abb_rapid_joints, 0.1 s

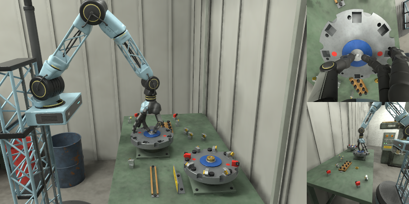R joints 20 36 24 119 -29 31 -131, 622 -3 990, -1 -1 -100, -91 41 0, 18, tips 0 -21 176, 30 99 175, 0 20 178, -30 99 175. Torso joints 624. Base. Camera 631 -1371 1595, 0 95 -31, 100 -1 -3
MoveAbsJ [20.1,36.1,24.3,118.8,-28.9,31.1,-130.6], vmax, fine, tool0;
g_MoveTo 18.2;
Set_thumb [0.0,-21.4,176.1];
Set_index [30.3,99.1,175.1];
Set_middle [0.0,20.2,178.5];
Set_ring [-30.3,99.0,174.9];
Set_torso [623.7];
Set_base [0.0,0.0,0.0];

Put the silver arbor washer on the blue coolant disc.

MoveAbsJ [20.2,36.0,24.4,118.9,-28.8,31.2,-130.7], vmax, fine, tool0;
g_MoveTo 3.7;
Set_thumb [0.0,-13.8,172.6];
Set_index [30.3,108.1,169.6];
Set_middle [0.0,7.7,173.0];
Set_ring [-30.3,108.3,169.4];
Set_base [-0.1,0.0,0.0];
